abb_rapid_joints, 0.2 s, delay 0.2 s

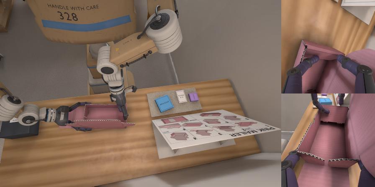R joints 58 34 -83 75 -39 23 127, 422 -79 40, 2 82 -57, 100 -2 0, 114, tips 0 -67 146, 0 64 148. L joints 96 -2 -119 96 -68 -24 27, 440 94 77, 46 6 -88, 84 30 46, 41, tips 0 29 146, 0 -29 147. Torso joints 564. Base. Camera 618 104 754, -37 13 -92, 16 98 7
T_ROB_R: MoveAbsJ [58.0,33.7,-82.7,74.7,-38.6,22.8,126.6], vmax, fine, tool0;
T_ROB_R: g_MoveTo 114.1;
T_ROB_R: Set_thumb [0.0,-66.7,146.2];
T_ROB_R: Set_index [0.0,64.0,147.7];
T_ROB_L: MoveAbsJ [96.2,-1.9,-119.0,96.2,-68.0,-24.4,27.1], vmax, fine, tool0;
T_ROB_L: g_MoveTo 40.7;
T_ROB_L: Set_thumb [0.0,28.6,146.2];
T_ROB_L: Set_index [0.0,-28.8,146.9];
Set_torso [563.9];
Set_base [0.0,0.0,0.0];

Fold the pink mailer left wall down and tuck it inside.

T_ROB_R: MoveAbsJ [62.1,29.5,-86.4,65.7,-42.0,30.3,121.8], vmax, fine, tool0;
T_ROB_R: g_MoveTo 102.0;
T_ROB_R: Set_thumb [0.0,-66.0,146.2];
T_ROB_R: Set_index [0.0,63.4,147.6];
T_ROB_L: MoveAbsJ [95.5,-3.8,-118.3,94.2,-71.2,-23.4,32.5], vmax, fine, tool0;
T_ROB_L: g_MoveTo 40.9;
T_ROB_L: Set_thumb [0.0,28.8,146.2];
T_ROB_L: Set_index [0.0,-28.3,146.9];
Set_base [0.0,0.1,0.0];
